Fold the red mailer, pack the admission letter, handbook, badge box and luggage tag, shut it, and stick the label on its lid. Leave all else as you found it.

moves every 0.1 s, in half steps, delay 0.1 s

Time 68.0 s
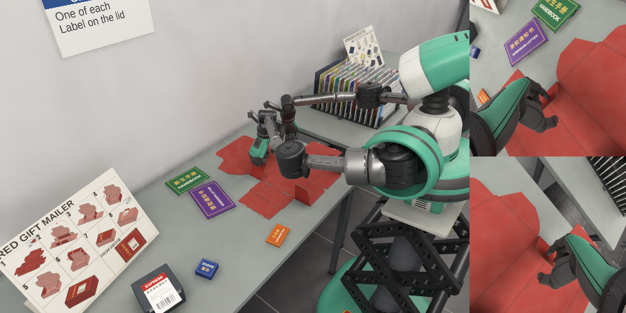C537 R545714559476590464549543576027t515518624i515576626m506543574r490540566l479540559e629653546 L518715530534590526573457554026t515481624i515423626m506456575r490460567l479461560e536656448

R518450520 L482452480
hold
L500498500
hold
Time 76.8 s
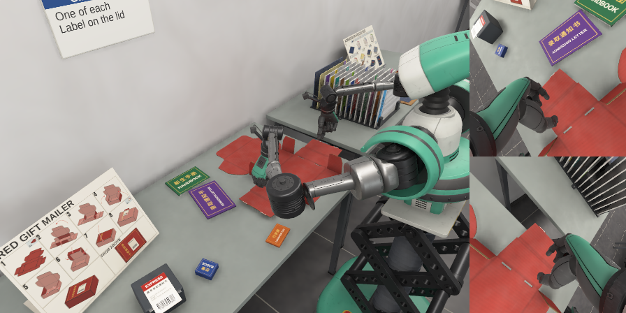C537 R589709563477591465550542576026t515518624i515575626m506544574r490540566l479540559e673651563 L518709487534591525573458554025t515481624i515426625m506456575r490460567l479461560e525653404

hold
hold
hold
L500498500
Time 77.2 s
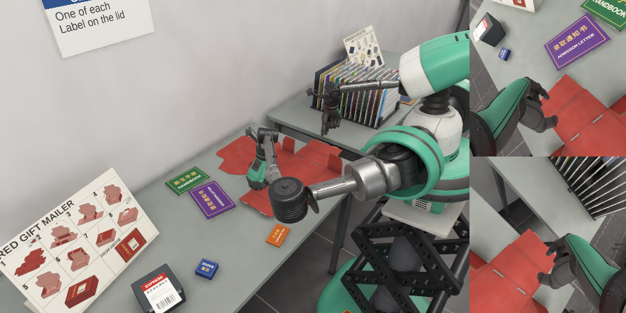C537 R593708567477590464549543576026t515518624i515575626m506544574r490540566l479540559e677650563 L515708483534591525573458554025t515481624i515425625m506456575r490460567l479461560e526652400

hold
hold
hold
L498498500
hold
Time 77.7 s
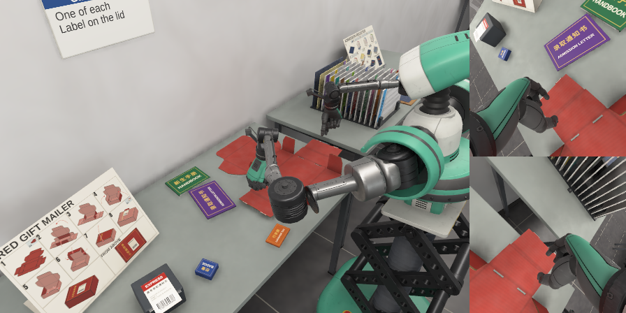C537 R593708567477591465550542576026t515518624i515575626m506544574r490540566l479540559e677650563 L515708483534591525573458554025t515481624i515425625m506456575r490460567l479461560e526652400

hold
hold
R524520526 L480518476
R545540551e538496498 L460538454500498500500
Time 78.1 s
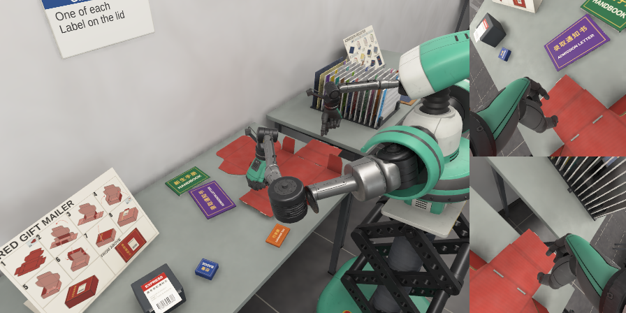C537 R593708567477591464549542576026t515518624i515575626m506544574r490540566l479540559e677650563 L514708483534591525573458554025t515481624i515425625m506456575r490460567l479461560e526652400

R547556553e539502496 L458554452
R531558535500498502500 L471556465
R516562518 L486560481
R505558507 L495556493
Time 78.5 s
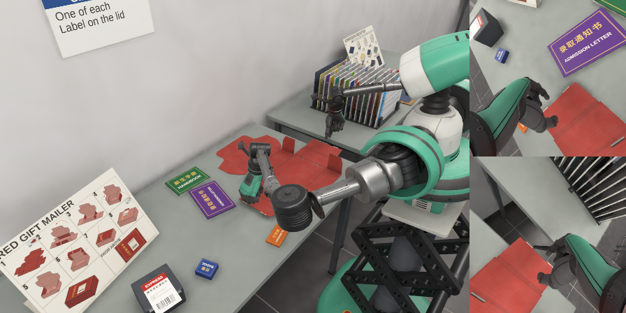C537 R601720576477590464549543576026t515518624i515575626m506544574r490540566l479540559e684651562 L507719474534591525572458555025t515481624i515425625m506456575r490460567l479461560e527653394

R500542500 L500544500
R500528498 L500528500
R502520498 L500518500
R500516500 L500516500
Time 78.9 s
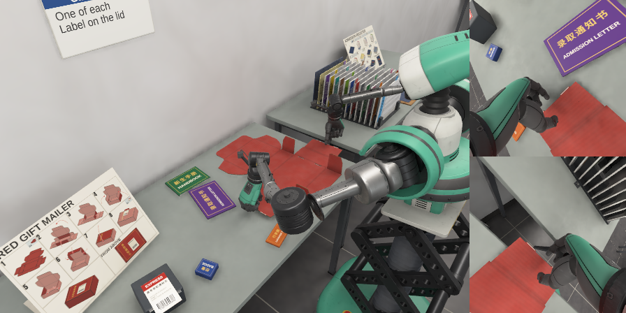C537 R601728577477590464549543576026t515518624i515575626m506544574r490540566l479540559e683654562 L506727474534591525572458555025t515481624i515425625m506456575r490460567l479461560e528656394

R500510500
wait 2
Li500499501
hold
Li499498501
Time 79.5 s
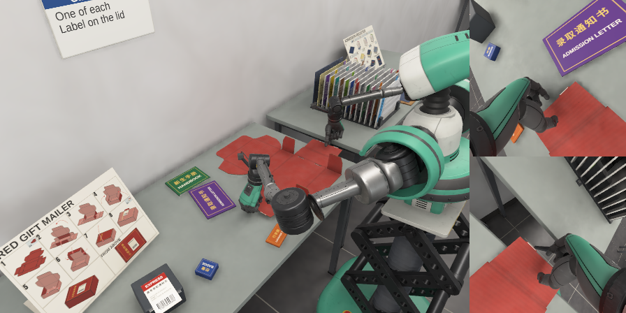C537 R601730577477590464549543576026t515518624i515575626m506544574r490540566l479540559e683655562 L506729474533591525572458555025t515481624i515426625m506456575r490460567l479461560e528657395

R498498498 L504500502
R493498493 L507500507e497494506
R487500487 L511500513
R485500485 L515500515
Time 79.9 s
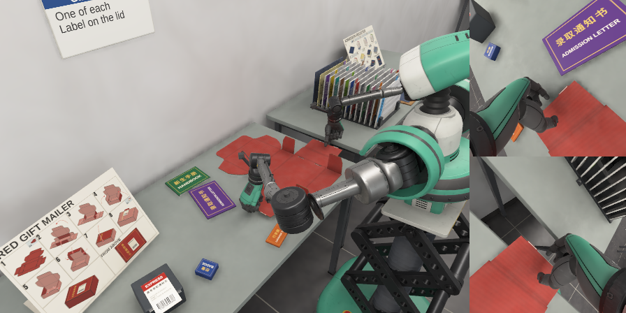C537 R600730576477590464549543576026t515518624i515575626m506544574r490540566l479540559e683655562 L507729475533591525572458555026t515481624i515425626m506456575r490460567l479461560e528656395

R485500485 L515500515
R485496485 L515500515i500499499
R487496485 L515500515
R487494487 L515500515
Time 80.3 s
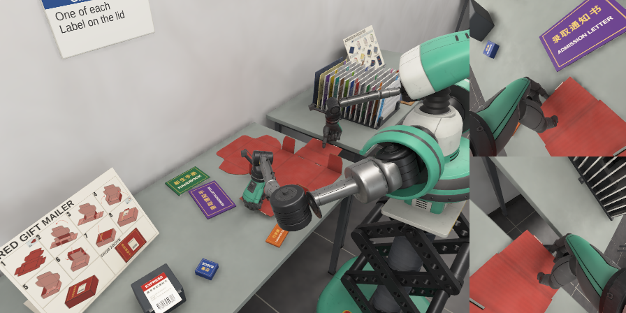C537 R598729572477590464549543576026t515518624i515576626m506544574r490540566l479540559e680656562 L510729478533591525572458555026t515481624i515423625m506456575r490460567l479461560e527656398

R487494487 L513498513i500501500
R487494487 L511498513i500502500
R491496489i500498500 L509498511
Li501503500
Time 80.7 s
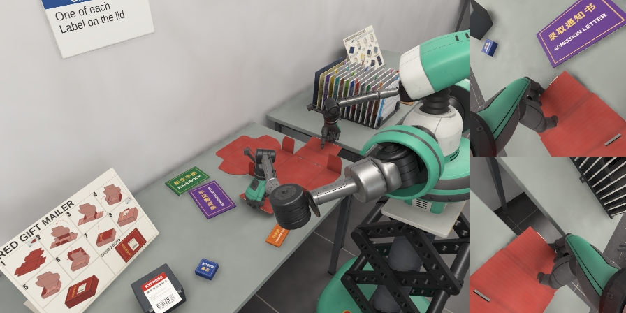C537 R595728570477590464549543576027t515518624i515577626m506544574r490540566l479540559e678656562 L513729481534591525572458555027t515481624i514423625m506456575r490460567l479461560e527657400

Ri500497500 Li501503500
Li501504500
L502500500
R498496498i500497500 L502494500i500504500
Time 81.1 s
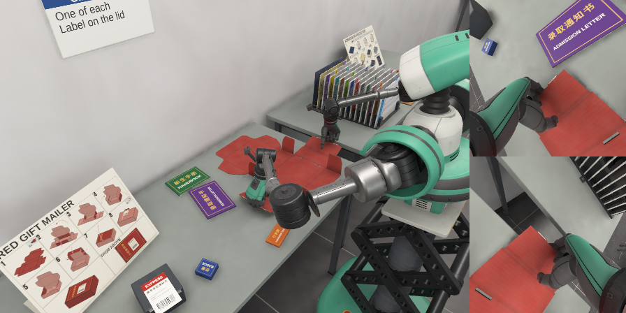C537 R595728570477590464549543576027t515518624i515576626m506543574r490540566l479540559e678656562 L513728481533591525572458555026t515481624i515424625m506456575r490460567l479461560e527657400

R496486500 L502486502
R494478499i500497499 L502478504
R496476500i500497499 L502478504
R498478498 L502478502
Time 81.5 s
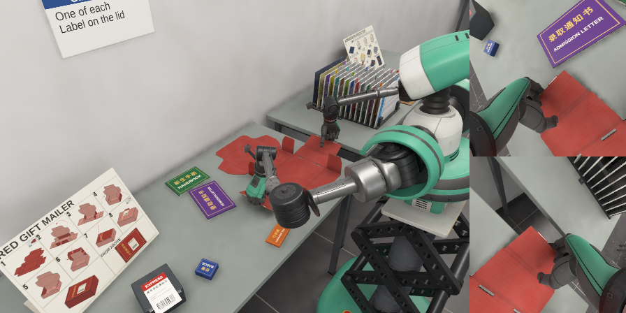C537 R594725570477590464549543576026t515518624i515574625m506543574r490540566l479540559e678656562 L513725482534591526572458555025t515481624i515425625m506457575r490460567l479461560e527657400

R498478498e498486504 L502478500
R496476496 L502476502
R496474496i500499501 L504476504
R495474493i500500501 L507474507
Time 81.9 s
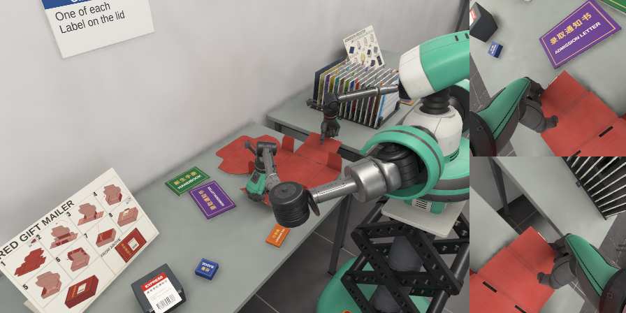C537 R594721569477590464548543576025t515518624i515574625m506543574r490540566l479540559e678653562 L513721482533591526572458555025t515481624i515426625m506457575r490460567l479461560e527656400

R493476491 L509476509
R489476489 L511476511
R489478487 L511478513i500501501
R485480485 L513480515
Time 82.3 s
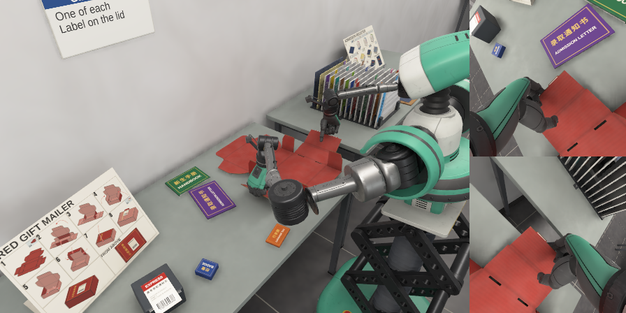C537 R592716567477590464549543576026t515518624i515575626m506543574r490540566l479540559e677652563 L515716484534591526572458555025t515481624i515426625m506457575r490460567l479461560e526655401

R486482483 L515482515
R482482482i500498499 L518482518
R480484480 L520484520i500503499e496494520
R478488476 L522488524
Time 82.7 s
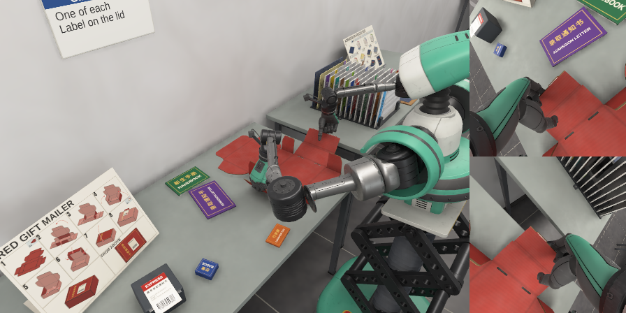C537 R589712564477590464549543576027t515518624i515576625m506543574r490540566l479540559e674652563 L518712487534591525572458555026t515481624i515424626m506457575r490460567l479461560e526654404

R478490474 L524490526
R475494471i501494500 L526494527i501505499
R475500471i501492500 L528498527i501508499
R476504474i501492500 L524502526i501508499
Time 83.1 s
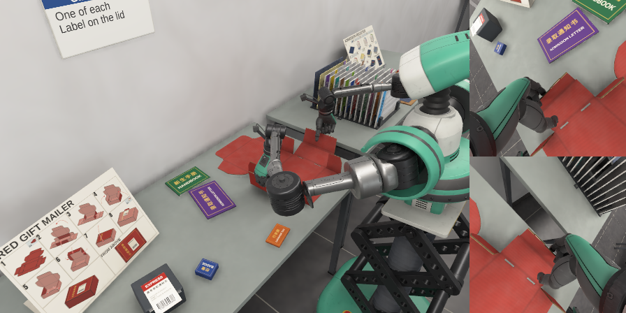C537 R584710559477591465549542576027t515518624i514578625m506543574r490540566l479540559e669652563 L523710492533591525572458555027t515481624i515422625m506457575r490460567l479461560e525654409

R480504478 L520504522
R498500498i501495500 L502500500
R531492533e534486505 L469492467i501505500
R553486555e556480507 L447486443
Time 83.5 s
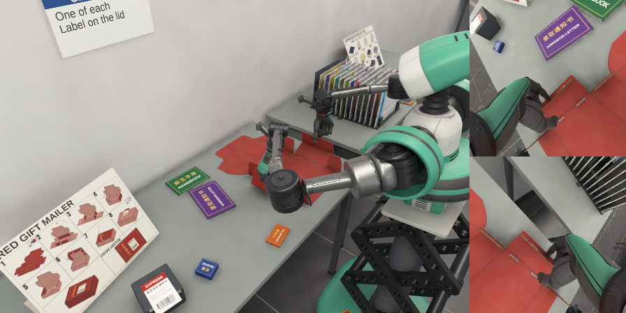C537 R583710557477590464549543576025t515518624i515574625m506543574r490540566l479540559e666653562 L525710494534591525572458555025t515481624i515426625m506457575r490460567l479461560e526655412

R557482558500500500500 L446484438
R542488542i500499499 L460488454i500502500
R522494522 L480494478i500500501
Ri500502500 Li500498500
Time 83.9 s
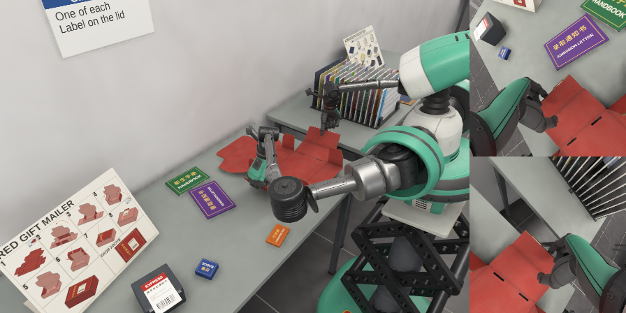C537 R592707567477590464549543576024t515518624i516572625m506543574r490540566l479540559e676650563 L515708483534591526572458555024t515481624i516429625m506457575r490460567l479461560e526652401

Ri500502500 Li499498500
Ri499502501 Li499498500
Ri499502500
Ri499501500 Li500499500
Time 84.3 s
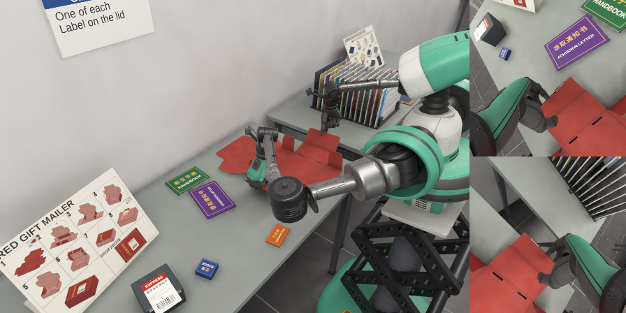C537 R593708568477590464549543576026t515518624i515575626m506543574r490540566l479540559e677649563 L515708483534591525572458555025t515481624i515425626m506456575r490460567l479461560e526652401

R500498500
hold
hold
R509502507i500499500 L493502489i500501499
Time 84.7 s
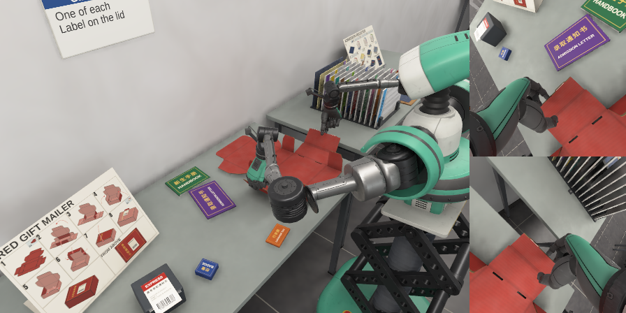C537 R593707568477591464549543576026t515518624i515576625m506543574r490540566l479540559e677649563 L515708483534591525572458555026t515481624i515424626m506456575r490460567l479461560e526652401

R519506516 L488506481
R522504520 L482504476
R520498520 L482498478
R516488518 L484488482
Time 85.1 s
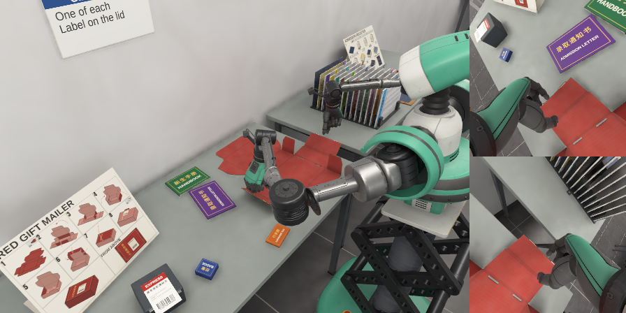C537 R596708571477590464549543576026t515518624i515575625m506543574r490540566l479540559e680649563 L512708480533591525572458555025t515481624i515425625m506456575r490460567l479461560e526652398

R511482511 L489480489
R506484505 L495484493
hold
R500498500
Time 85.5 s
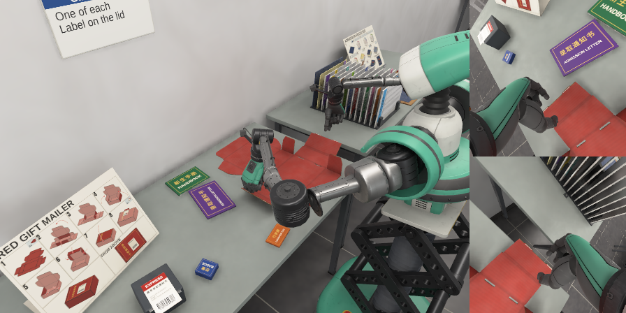C537 R598706573477591464549543576026t515518624i515575625m506543574r490540566l479540559e682648563 L510706478533591526572458555025t515481624i515425625m506456575r490460567l479461560e526650396

L500498500
R502500502498500502500 L502498502500502500500
R505512507489502509500 L509496513500514504500t500496500i500503500m500500499r500500499
R511522513481506514500 L518494524499528508500t500499500i500501500e497494514
R511520513483506512500 L525492531499536510500t500497500i500502500e496494518
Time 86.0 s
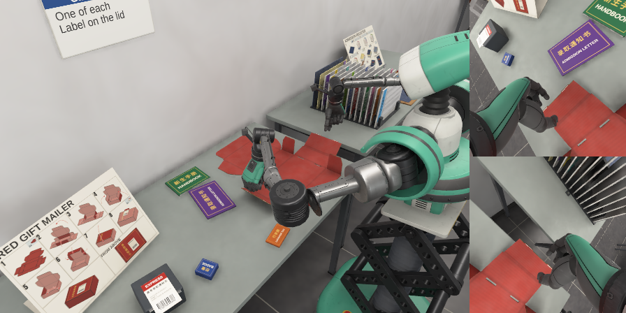C537 R598707574473588460548548574026t515518624i515575625m506543574r490540566l479540559e684649563 L511705479534591523576459550023t515480624i515426625m506456574r490460566l479461560e526650396

R507510509489502507500 L525490531499538512500t500492499i501507499m500500498r500500497l500500498e496494518
R504506504494500503500 L525492529497538512500t499500500i500499500m500500501r500500501l500501500
R502504502496502504500 L523492528497538510500t500496499i500503500m500500499r499500500l500500499
R504504504496502504500 L525492529499538510500t500504501i499498501m500500501r500500501l500500501
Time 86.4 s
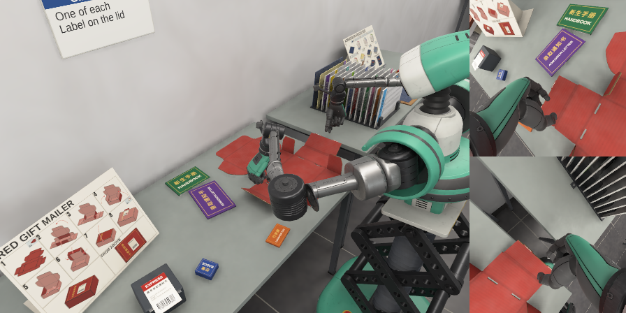C537 R599709575468583454547556569026t515518624i515575625m506543574r490540566l479540559e687649562 L516704485531594513590466528018t515476624i516429625m506457573r490460565l479461559e525649400

R504504504496502504500 L525492531499538510500t500502501m500500501
R504504502494500503500 L525492531499538512500i500499501
R502504502494500503500 L525492531499538510500t500499500
R502506504496502504500 L525492529499538510500t500499500i500502500
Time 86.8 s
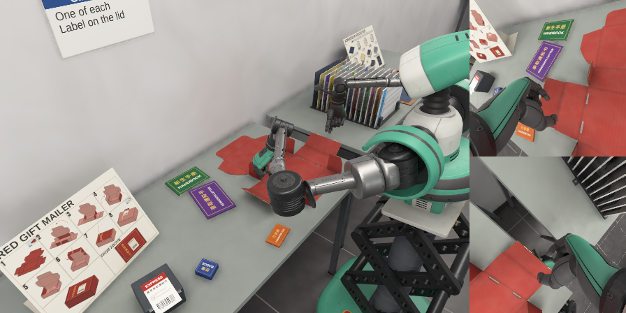C537 R600710576466580451546560566026t515518624i515575625m506543574r490540566l479540559e688650562 L521702491526596504596474503021t515478625i515428626m506457574r490460566l478461559e525650404

R504506502496502504500 L526494527501538510500
R504506502496502504500 L526494527503538510500
R502504502496502504500 L526494527503538508500t500499500i500501500
R502506502496500504500 L524496526503536508500e497494506
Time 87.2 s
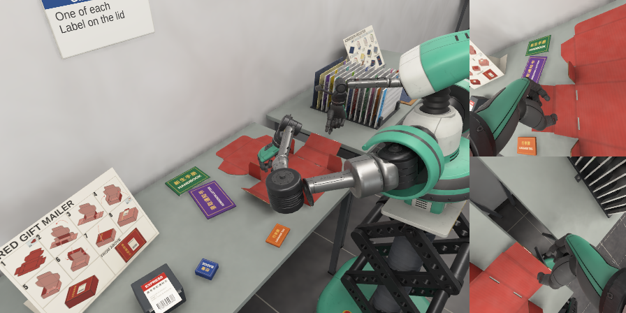C537 R600711576463578449545563563026t515518624i515575625m506543574r490540566l479540559e689650562 L526701496519598498595481476019t515477625i515429626m506457574r490460566l478461559e525650407

R502506502496500504500 L524498524505538507500t500498500i500502500
R500508502496502504500 L524498524507538507500t500499500i500501500
R500506500496502504500 L524498522508538505500
R500506500494502503500 L524500520508538505500
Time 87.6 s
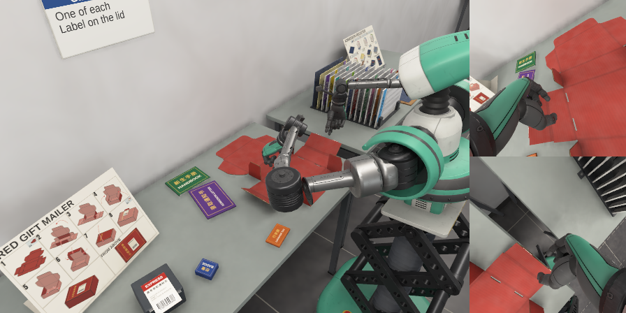C537 R600713577461575447544566561026t515518624i515575625m506543574r490540566l479540559e690651561 L531701502513599497586487451017t515476625i515430626m506457574r490460566l478461559e525649408

R502506500494502503500 L522502520510536505500i500501500
R500508500496500504500 L522502522512536505500
R500508502496500504500 L522502522512538503500
R500506502496502504500 L522500520510538503500
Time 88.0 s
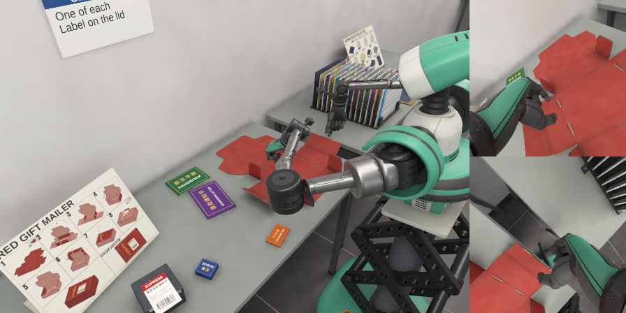C537 R600714577459572444543569558026t515518624i515575625m506543574r490540566l479540559e690652561 L535701506509600501570494429017t515476625i516431626m506457574r490460566l478461559e525650406

R502506500496502504500 L522500520510538503500t500499500e501496492
R500506498 L522500522512538505500
R498506496 L522502522512536505500
R496506496 L522504520510536503500
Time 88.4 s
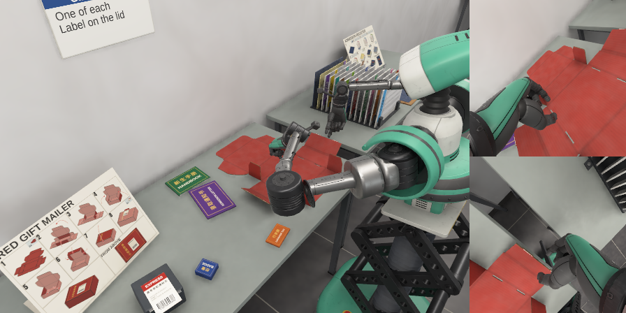C537 R600715577457570443542572556026t515518624i515575625m506543574r490540566l479540559e691652561 L540701511507600506548502412016t515475625i516431626m506457574r490460566l478461559e525650405

R494506495 L522502520510538503500i499501500
R494506495 L520500520510538503500
R496506496 L522500520510538503500
R498504496 L522500522512538503500
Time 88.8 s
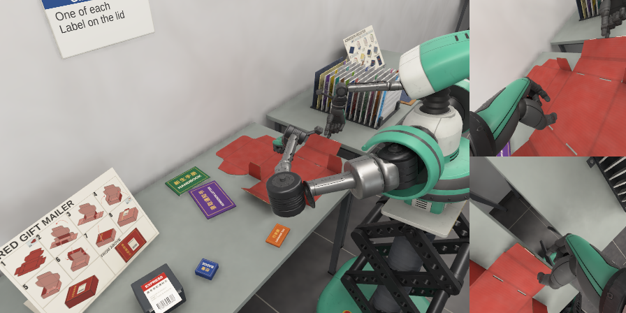C537 R599717576457570443542572556026t515518624i515575625m506543574r490540566l479540559e690653561 L544702516506599511520509402016t515475625i515431626m506457574r490460566l478461559e525651405

R496506496498500502500 L522502522512538505500i500501500
R496506496 L522502520510536505500
R496506496 L520502520510536503500
R496504496 L520502522510538503500e498496518
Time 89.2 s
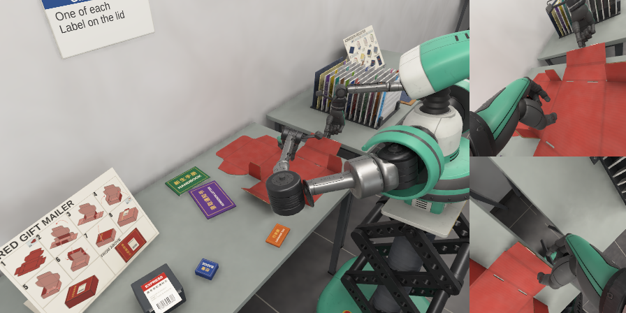C537 R598718575457569442541572555026t515518624i515575625m506543574r490540566l479540559e690653561 L549702520506599516497516401016t515475625i515432626m506457574r490460566l478461559e525652407

R497504494 L522506522510538503500t499499500
R496504496 L522518520510538505500
R496506496 L520534518510536505500t500499500
R494506495 L513554513508526503500
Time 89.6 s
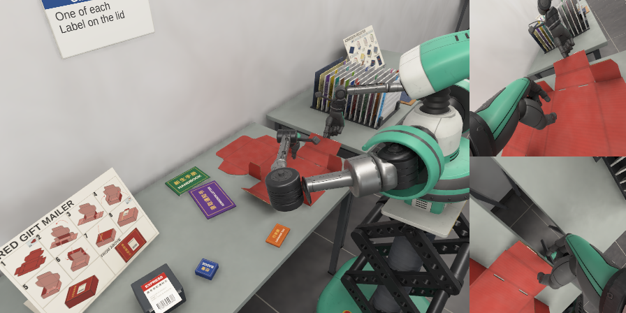C537 R598719574457569442541572555026t515518624i515575625m506543574r490540566l479540559e689654561 L553705525508598520470522407015t515474625i515432626m506457574r490460566l478461559e525652411

R494504495 L507570507
R496504496 L502582500502504500500
R496504496 L500580500e509530509
R497506494 L500568500e507524509
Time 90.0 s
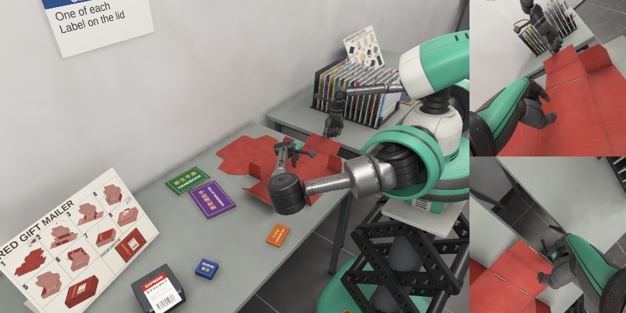C537 R597720573457569442541572555026t515518624i515575625m506543574r490540566l479540559e688654561 L554719526510597522462524411014t515474625i515432626m506457574r490460566l478461559e527659414

R496504496 L500554500e507520509
R496504496 L500542498
R496504496 L500530498
L500524498
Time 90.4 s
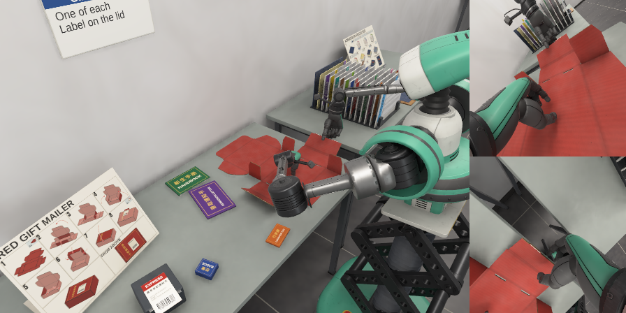C537 R596721572457569442541572555026t515518624i515575625m506543574r490540566l479540559e688655561 L554729527510597523462525411014t515473625i515432626m506457574r490460566l478461559e528664416

L502530498
L502534500
L504538500t499504501
L504538500
Lt498506502
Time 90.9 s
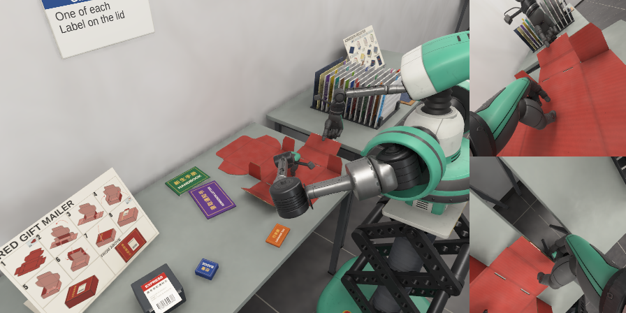C537 R596721571456569442541572556026t515518624i515575625m506543574r490540566l479540559e687655561 L554730526509597523462524411011t516470623i515432626m506457574r490460566l478461559e529664416

hold
Lt498507503
Lt497508503
Lt497509503
R495504508
R495504510 Lt497510502
R495504510
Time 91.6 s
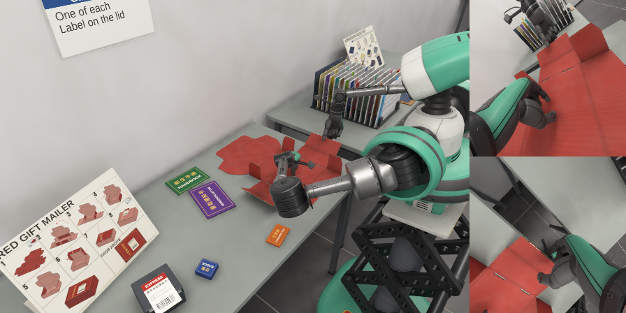C537 R596722571456569442541572555026t515518624i515575625m506543574r490540566l479540559e687655561 L554730526509597522462524410012t516471624i515432626m506457574r490460566l478461559e529664417

Lt497510502
Lt496510502
Lt496511502
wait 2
L502536500t496512502
hold
L502534498t496512502
Lt496512502
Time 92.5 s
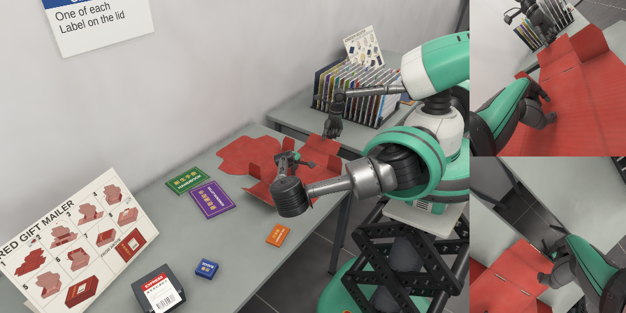C537 R596722572456569442541572555026t515518624i515575625m506543574r490540566l479540559e687655561 L554730527509597522462524410013t516473624i515432626m506457574r490460566l478461559e529664417

Lt496512502
Lt496512502
hold
Lt495513502
hold
Rt500502500i501498500
Rt500505500i501495500
Ri500495500
Rt500505500i500495500
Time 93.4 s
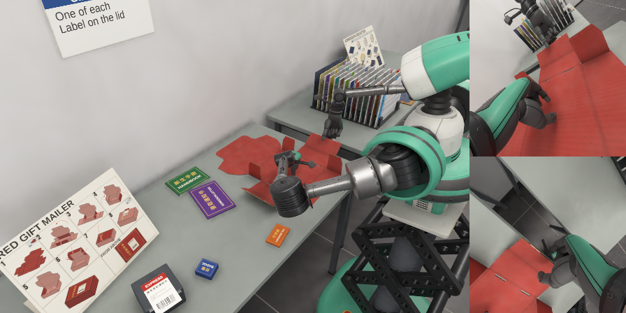C537 R596722572456569442541572555022t515521624i515572625m506543574r490540566l479540559e687655561 L554729527509597522462524411014t515473625i515432626m506457574r490460566l478461559e529664417

Rt500504500i500495500
Rt500504500i500495500 Lt496513501
Rt500504500i500495500
Rt500504500i500495500
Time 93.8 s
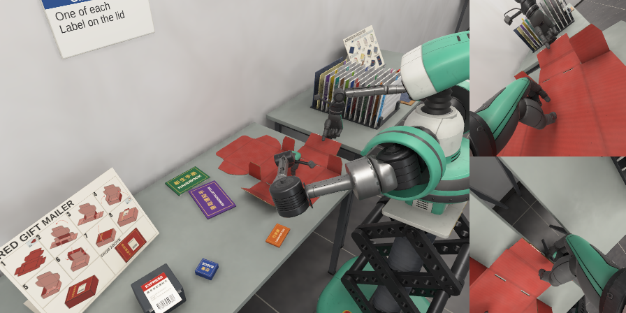C537 R596722572456569442541572555014t516526625i515567626m506543574r490540566l479540559e687655561 L554729527509597522462524411014t515473624i515432626m506457574r490460566l478461559e529664417

Rt500505500i500495500
Rt499505500i500495500
Rt499505500i500494500
Rt500505500i501494500
